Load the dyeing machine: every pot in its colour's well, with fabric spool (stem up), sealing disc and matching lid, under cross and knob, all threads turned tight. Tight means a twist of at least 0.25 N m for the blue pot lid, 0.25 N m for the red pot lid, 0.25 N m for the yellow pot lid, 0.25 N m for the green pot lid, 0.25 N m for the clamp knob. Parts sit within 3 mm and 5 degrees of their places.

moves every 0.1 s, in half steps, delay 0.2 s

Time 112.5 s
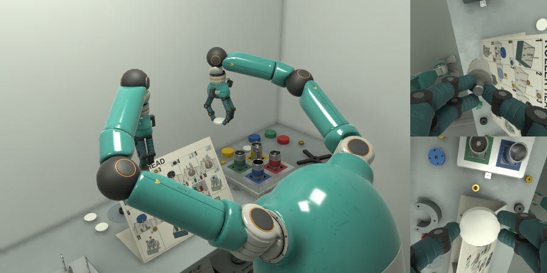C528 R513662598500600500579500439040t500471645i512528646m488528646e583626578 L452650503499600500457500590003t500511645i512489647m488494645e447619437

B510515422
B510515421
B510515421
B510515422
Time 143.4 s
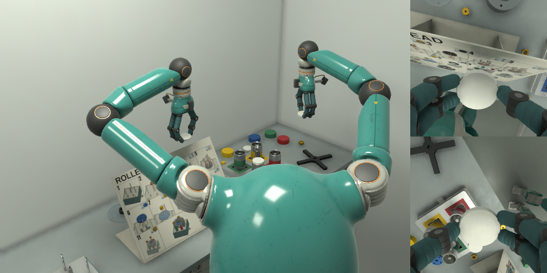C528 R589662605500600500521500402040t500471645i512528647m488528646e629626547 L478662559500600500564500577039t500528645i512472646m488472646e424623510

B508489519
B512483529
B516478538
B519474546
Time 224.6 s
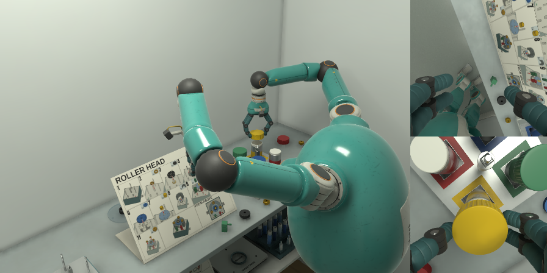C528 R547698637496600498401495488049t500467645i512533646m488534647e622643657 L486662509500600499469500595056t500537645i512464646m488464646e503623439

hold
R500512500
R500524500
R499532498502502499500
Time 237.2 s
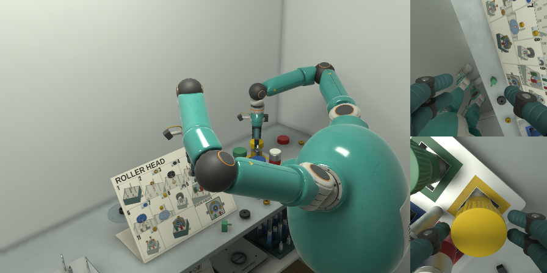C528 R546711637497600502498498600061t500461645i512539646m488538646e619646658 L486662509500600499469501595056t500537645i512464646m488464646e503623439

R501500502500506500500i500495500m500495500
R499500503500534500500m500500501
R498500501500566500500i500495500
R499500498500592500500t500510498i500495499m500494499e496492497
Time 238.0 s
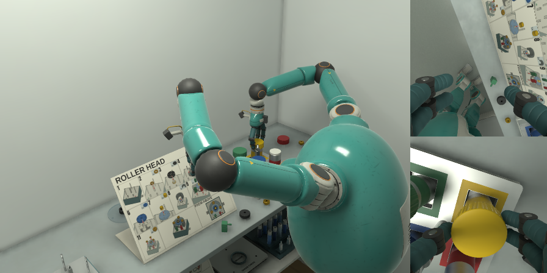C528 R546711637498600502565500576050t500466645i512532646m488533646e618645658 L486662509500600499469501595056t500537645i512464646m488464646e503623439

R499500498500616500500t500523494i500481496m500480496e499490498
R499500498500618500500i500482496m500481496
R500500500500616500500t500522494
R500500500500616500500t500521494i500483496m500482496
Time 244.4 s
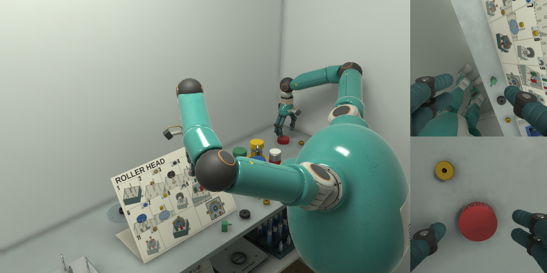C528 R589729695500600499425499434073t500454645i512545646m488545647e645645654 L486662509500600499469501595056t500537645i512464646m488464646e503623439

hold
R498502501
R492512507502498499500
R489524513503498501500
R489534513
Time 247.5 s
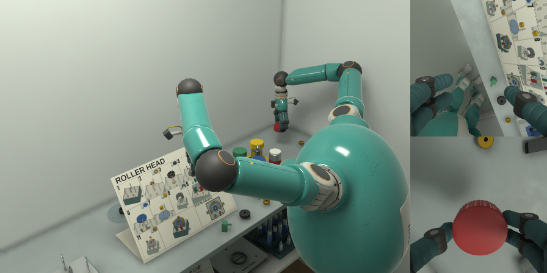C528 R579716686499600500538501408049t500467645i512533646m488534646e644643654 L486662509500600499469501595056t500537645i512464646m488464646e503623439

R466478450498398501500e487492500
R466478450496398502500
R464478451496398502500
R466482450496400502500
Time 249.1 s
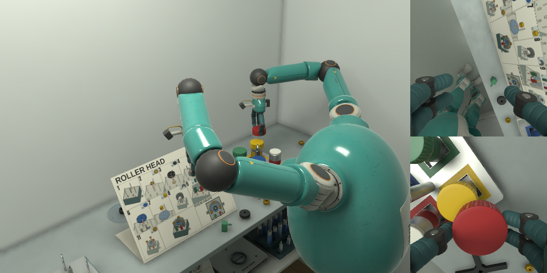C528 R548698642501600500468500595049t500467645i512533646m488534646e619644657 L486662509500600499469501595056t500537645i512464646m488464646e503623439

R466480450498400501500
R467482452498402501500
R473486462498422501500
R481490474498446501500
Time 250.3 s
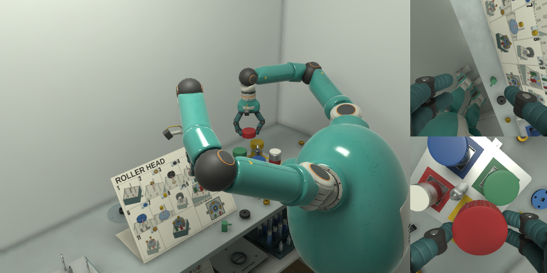C528 R539692626500600500401500515049t500467645i512533646m488534646e607644655 L486662511500600499471501596056t500537645i512464646m488464646e502623440

B484509446
R501498497 B481510437
B479511431
B479512428
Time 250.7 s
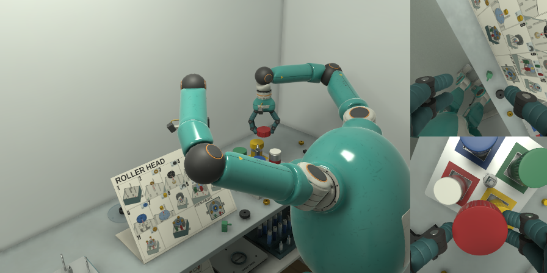C528 R560692628500600500405500530049t500467645i512533646m488534646e631644646 L490662522500600499486501599056t500537645i512464646m488464646e494623450

B479512428
B480512432
B482510439
B485508449
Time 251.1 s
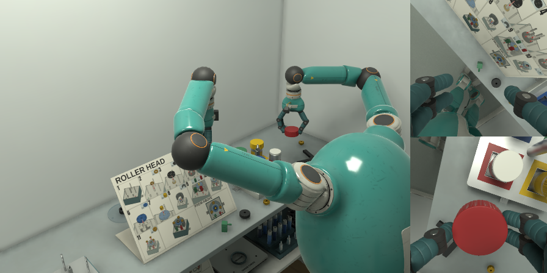C528 R589692625500600500414500550049t500467645i512533646m488534646e662644627 L498662536499600499508501600056t500537645i512464646m488464646e486623465

B488506460
B492504474
B497502489
hold
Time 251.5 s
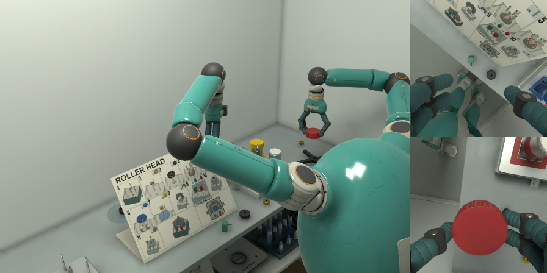C528 R605692620500600500421500561049t500467645i512533646m488534646e679644614 L504662544499600499520501598056t500537645i512464646m488464646e483623475

hold
hold
hold
hold
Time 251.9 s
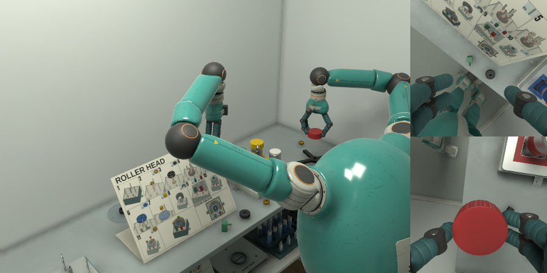C528 R605692621500600500421500561049t500467645i512533646m488534646e678644614 L503662545499600499520501598056t500537645i512464646m488464646e483623475

hold
hold
R479496499500498500500 L508518503500498500500
R457490497500496500500 L517538506500496500500
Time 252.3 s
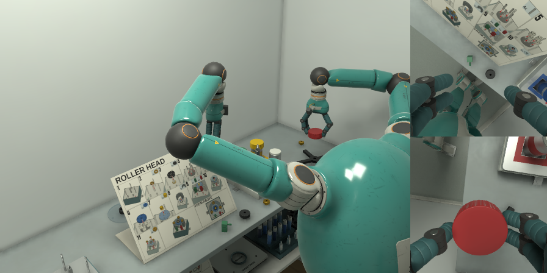C528 R605692621500600500421500561049t500467645i512533646m488534646e679644613 L503662544499600500520501598056t500537645i512464646m488464646e483623475

R429490496500494500500 L524562510500494500500
R409494495498494499500 L532582513500492500500
R398506493498492499500 L536590513501490498500
R398514493500492500500 L538590514501490498500
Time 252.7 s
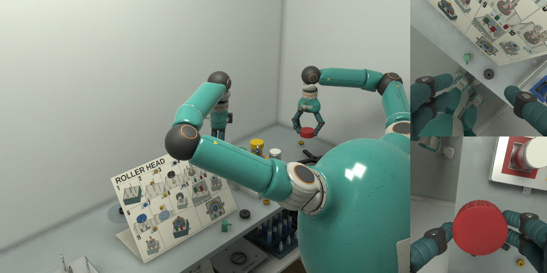C528 R591690620501600499418501558049t500467645i512533646m488534646e664645617 L509675546499600499516501599056t500537645i512464646m488464646e482626477

R403526493500492500500e406510500 L538590514500490500500e497514531
R410534493499492502500 L538590514500490500500e497512536
R429532496 L536590513503490499500
R452526498500496500500 L536592513503490499500
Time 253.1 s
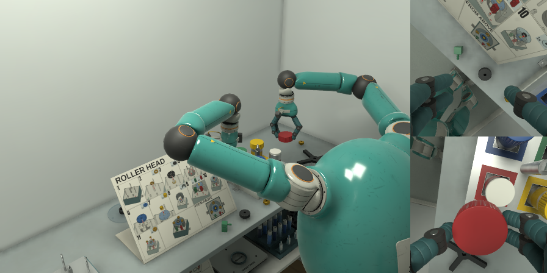C528 R570695618501600498415502553049t500467645i512533646m488534646e643647617 L517694549499600499508501600056t500537645i512464646m488464646e481629484

R475514499 L536592513501490498500
L532592513501492498500
R500500500501500503500 L522594509500492500500e499538547
L514592504500492500500e498536537
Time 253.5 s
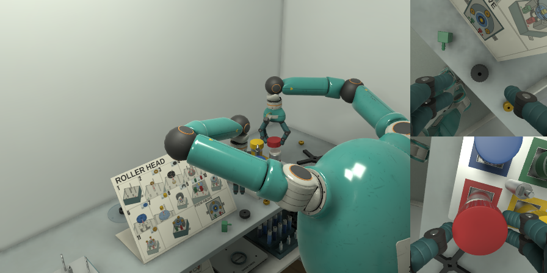C528 R563699618502600498414502551049t500467645i512533646m488534646e636649616 L525715552500600500501500600056t500537645i512464646m488464646e480636495

L506576501
L500554500
L498528499
L500508500
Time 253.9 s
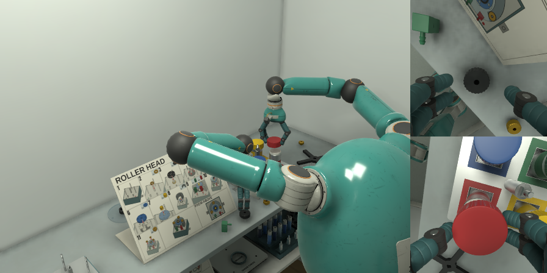C528 R563699618501600498414502551049t500467645i512533646m488534646e637649616 L527731552500600499498501600056t500537645i512464646m488464646e480644501

hold
hold
R506500499502490501500 L506510499
R508502498502480501500 L513520499502500501500
R508504498501478503500 L513530499
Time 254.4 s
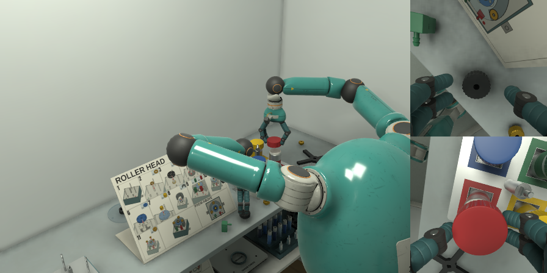C528 R563698618501600498414501550049t500467645i512533646m488534646e637649616 L527733552500600500498500600056t500537645i512464646m488464646e480645502

R507504500502480504500 L508534498t500496500i500504500m500504500
R504504500502486501500 L504532500t500488500i500512500m500512500
L502524501t500488500
R498500499500500500500 L500514500t500488500i500512500m500512500
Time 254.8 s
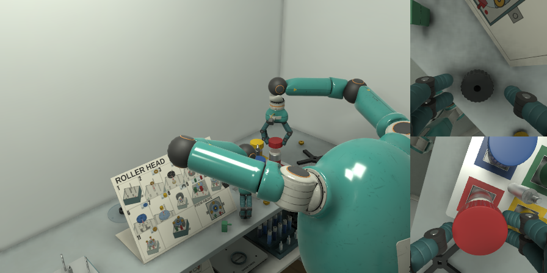C528 R565699618499600500407499536049t500467645i512533646m488534646e640650617 L529739552500600500498500600054t500536645i512465646m488465646e480649505

Lt500497500i500502500m500502500
Lt500489497i500508498m500508498
Lt500480492i500515495m500514495
Lt500477490i500518494m500517494
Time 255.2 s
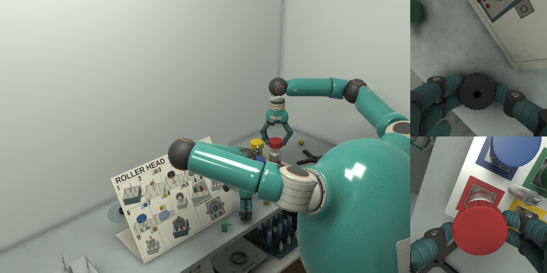C528 R565699617499600500407499536049t500467645i512533646m488534646e639650617 L529742552500600500498500600033t500526646i512475647m488475647e480650506

Lt500479491m500516495
Lt500479492i500519494m500517495
hold
hold
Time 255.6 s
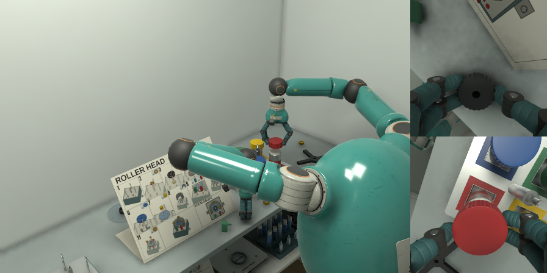C528 R565699618499600500407499536049t500467645i512533646m488534646e639650617 L529742552500600500498500600029t500522644i512476646m488477646e480650506

R500506500500494500500
R502514501500486500500
R502524501499480502500
R500528500499476502500 Lt500480492m500516495
R500524500500482500500 Li500518494
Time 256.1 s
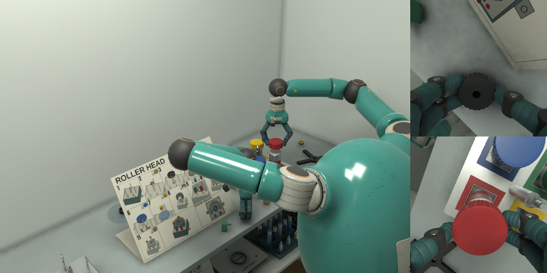C528 R565701618499600500404499529049t500467645i512533646m488534646e640652617 L529742552500600500498500600029t500523644i512476646m488477646e480650506

R500518500500492500500
R500516500 Lt500481493
R500518500
R500518500
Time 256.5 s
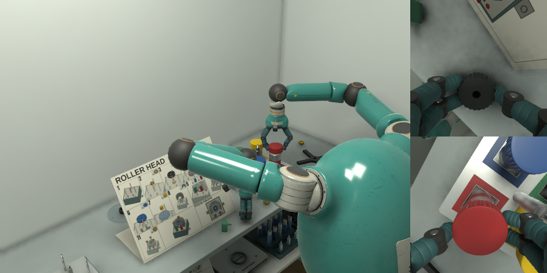C528 R565706618499600500402499519049t500467645i512533646m488534646e640654618 L529742552500600500498500600029t500523644i512476646m488477646e480650506

R500516500
R500510500
hold
hold
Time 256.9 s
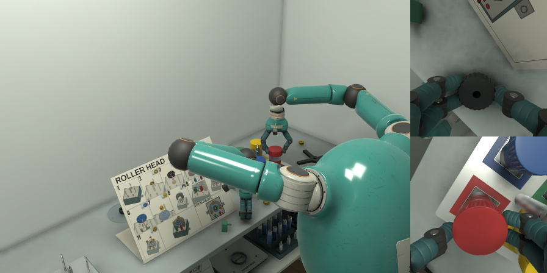C528 R565709618498600500402498519049t500467645i512533646m488534646e640656618 L529742552500600501498499600029t500523645i512476646m488477646e480650506

hold
R500506500500532500500 L500478500
R500506500500568500500 L500452500500496500500
R501506498500594500500 L500432500500476500500e502454482
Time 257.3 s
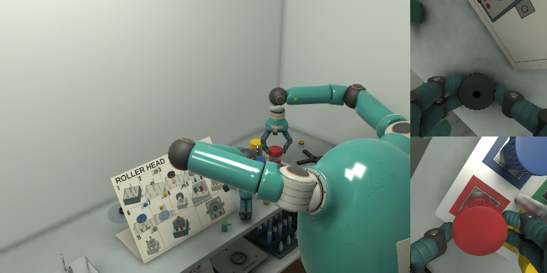C528 R565709618498600500404498528049t500467645i512532646m488533646e640656618 L529740552500600500498500600029t500523645i512476646m488477646e480649505

R501506498500608500500 L498422499500454500500e506450480
R501506498500614500500 L486424496500430500500e501456465
R500506500500614500500 L471432494500412500500e497464456
R498506499498614499500 L462438488498404499500e496468450
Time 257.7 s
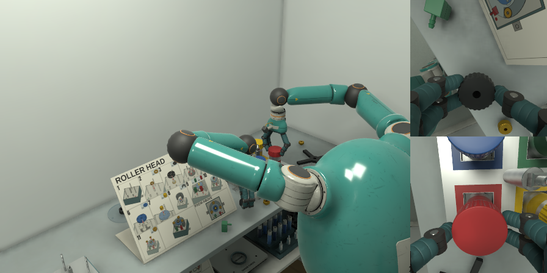C528 R564709618496600501449497586049t500467645i512532646m488533646e641655618 L528724552499600501466499594029t500523645i512476646m488477646e480640500

R498506499498616499500 L460440489500404500500e497470448
R498506499500616500500 L457440490500404500500e500472448
R498506499500614500500 L456442487500404500500e501476449
R498506499500616500500 L455442486500402500500e504478453
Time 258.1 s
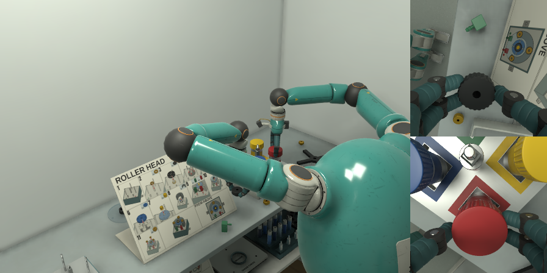C528 R564710618496600503531499595049t500467645i512532646m488533646e641654618 L519711549499600500412499548029t500523645i512476646m488477646e480633488

R498506499500616500500 L454442487500402500500e504480455
R497506501500616500500 L454444487499404497500e503486454
R497506501500616500500 L456446487500410500500e504486460
R499506502500616500500 L464460489500430500500e503490473
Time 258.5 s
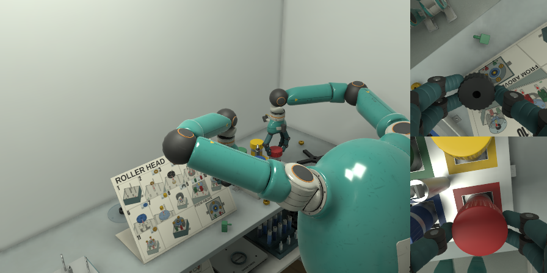C528 R564710618497600504592501539049t500467645i512533646m488534646e640652617 L509698546500600500403500477029t500523645i512476646m488477646e480629478

R499506502500614500500 L478472493500452500500e502494485
R499506502500614500500 L488486497500474500500e500496496
R499506502500616500500
R499506502500616500500
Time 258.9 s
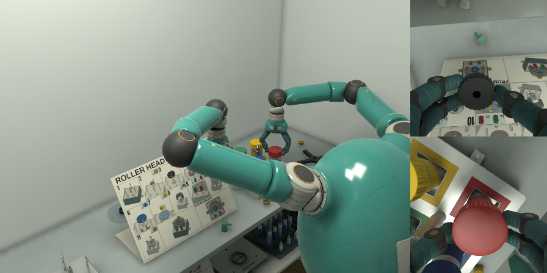C528 R564710618499600504590503457049t500467645i512533646m488534646e639651617 L504692545500600500419500441029t500523645i512476646m488477646e481628473

R499506502500614500500
R501506503502614501500 L499500502
R501506503502616501500e498488499
R501506503500616500500
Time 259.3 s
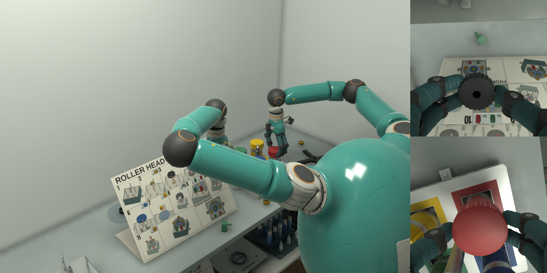C528 R564710618500600503527503404049t500467645i512533646m488534646e638650617 L504692545500600500419500441029t500523645i512476646m488477646e481628473

R501506503500616500500
R501506503500616500500
R502506501502614501500
R502506501503606499500
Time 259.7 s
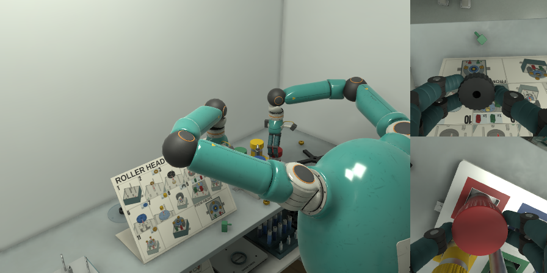C528 R564710618500600501445501416049t500467645i512533646m488533646e639647616 L504692545500600500419500441029t500523645i512476646m488477646e481628473

R502506501501592498500
R501506503500556500500
hold
hold
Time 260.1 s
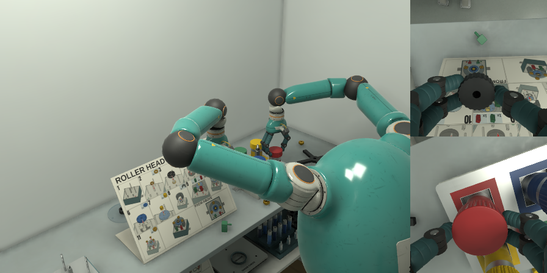C528 R564710618499600501407499464049t500467645i512533646m488533646e639646616 L504692545500600500419500441029t500523645i512476646m488477646e481628473

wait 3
L501502503
hold
hold
L499500502
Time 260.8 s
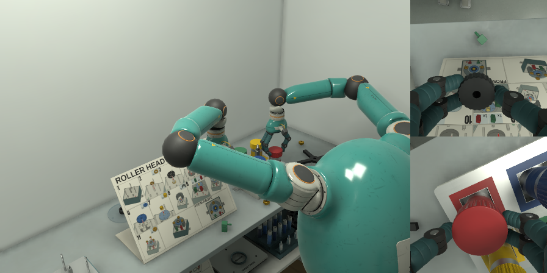C528 R564710618499600501406499465049t500467645i512533646m488533646e639646616 L504692545500600500419500441029t500523645i512476646m488477646e481628473

Ri500482496
Rt500516497i500486498m500487498
Rt500506499i500495499m500495499
Rt500499500i500501500m500501500
Rt500498500i500502500m500502500
R501506503499496497500t500497500i500503500m500503500
R502504501498470499500t500496500i500504500m500504500
R500500500500440500500t500495500i500505500m500505500
R500498500502416501500m500503500
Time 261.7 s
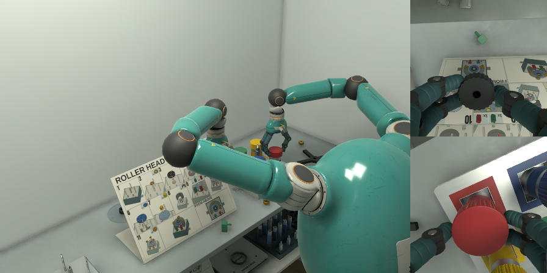C528 R565711618500600500408500462055t500464645i512536646m488536646e639647616 L504692545500600500419500441029t500523645i512476646m488477646e481628473

R498500499500402500500
R497500501500396500500
R497500501500394500500e497502501
R498500499500394500500i500500501
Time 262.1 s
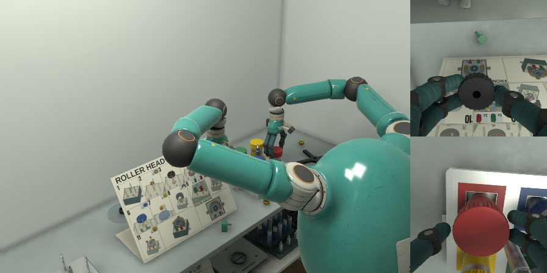C528 R565711618500600502449501414063t500460645i512540646m488540646e639649617 L504692545500600500419500441029t500523645i512476646m488477646e481628473

R498500499500394500500
R498498499499394502500
R500500500498394499500
R500500500498394499500
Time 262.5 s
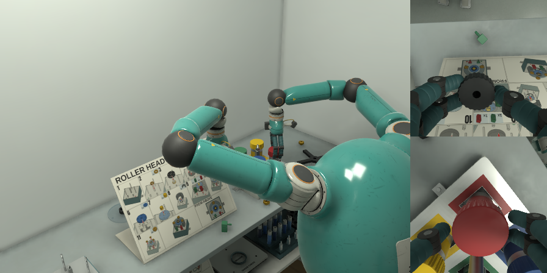C528 R564710618499600503527503404063t500460645i512540647m488540646e639650617 L504692545500600500419500441029t500523645i512476646m488477646e481628473

R498500499500394500500
R501500498500394500500e503502499
R501502498498394499500
R500502500498396499500
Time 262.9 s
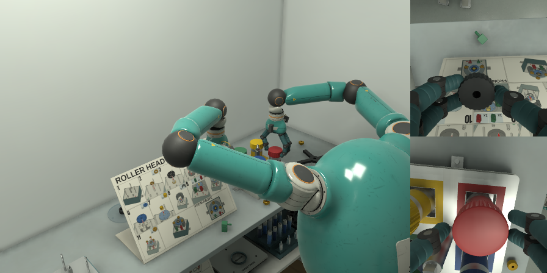C528 R564710618499600503588502452063t500460645i512540647m488540646e639651617 L504692545500600500419500441029t500523645i512476646m488477646e481628473

R500504500498394499500
R500498500500394500500
R501498498500396500500
R501500498500404500500
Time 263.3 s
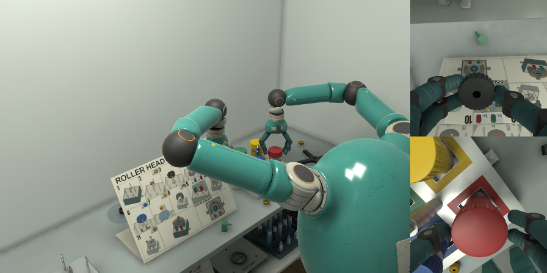C528 R564710618499600502596500529063t500460645i512540647m488540646e639653617 L504692545500600500419500441029t500523645i512476646m488477646e481628473

R500502500498416499500t500504501i500496500m500496501
R500500500498450499500t500505501i500489500m500490501
R500500500t500505500m500495500
Rt500505500i500495500m500495500
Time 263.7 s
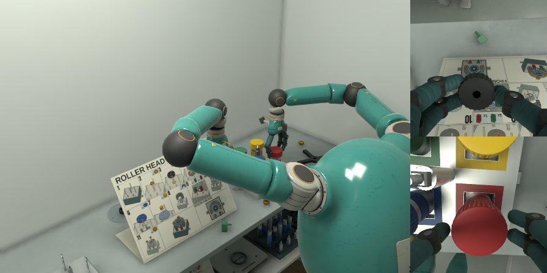C528 R564710618499600502558499581060t500461645i512539647m488538647e639654617 L504692545500600500419500441029t500523645i512476646m488477646e481628473

R500500500500504500500t500501499i500499499m500499499e502492501
R498500499500530500500t500511498i500492498m500491498
R500500500502562501500t500521494i500484496m500484496
R500500500502586501500t500527492i500478495m500479495
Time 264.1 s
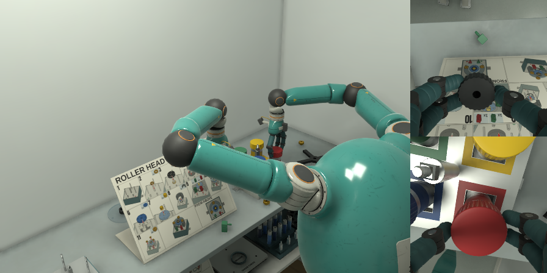C528 R564710618499600502559499581053t500464646i512534647m488534647e639653618 L504692545500600500419500441029t500523645i512476646m488477646e481628473

R499500502502600501500i500479495 Lt500482494i500519494
R499500502500604500500
R499500502499606502500t500525493i500480495
R499500502502606501500t500524494i500481496m500481496 Li500517494m500514496
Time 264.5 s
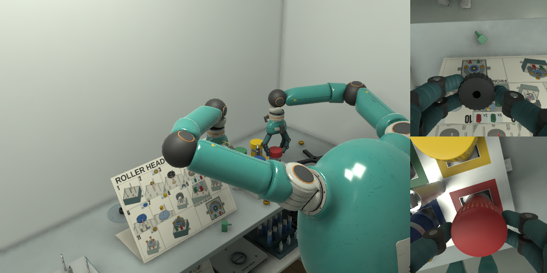C528 R564711618499600503596500528050t500466645i512532646m488532646e639652617 L504692545500600500419500441029t500523645i512477646m488478646e481628473

R499500502502608501500t500523494m500482496
R499500502500608500500
R501500503500606500500t500522494i500481496e499488497 Lt500482494i500516495m500512496
R501500503502606501500
